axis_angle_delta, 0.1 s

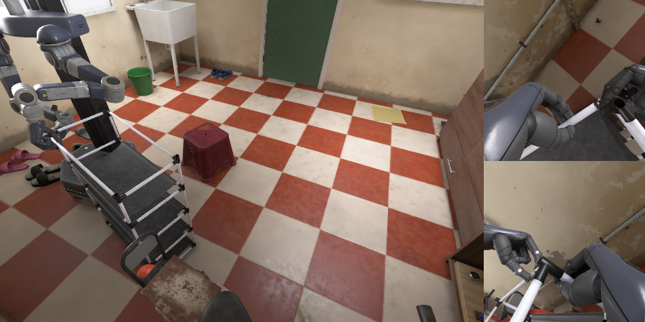R 329 253 695, 39 92 -1, 92 -39 0, 0, tips 16 45 122, 24 50 126, 5 40 120, -10 42 56, -22 41 51. L 370 309 740, -45 17 -88, -80 35 48, 7, tips 16 -35 124, 24 -57 126, 7 -57 125, -10 -43 56, -22 -42 51. Base. Camera 934 1320 1392, -71 -20 -67, -29 96 1

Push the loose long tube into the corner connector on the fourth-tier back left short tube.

right position: -0.1 -0.3 0.0; rotation: -0.20 -0.85 -0.48 0.2; thumb: 0.3 2.9 -1.6; index: -0.7 -2.1 -1.1; middle: -0.1 -0.9 -0.7; ring: 0.0 0.2 -0.1; little: 0.1 -0.1 0.1
left position: 0.0 0.3 0.0; rotation: 0.74 -0.39 0.54 0.2; gripper: 0.0; thumb: 0.1 -1.9 -0.7; index: -0.2 1.0 -0.4; middle: -0.1 0.9 -0.4; ring: 0.0 0.0 0.0; little: 0.0 0.0 0.0
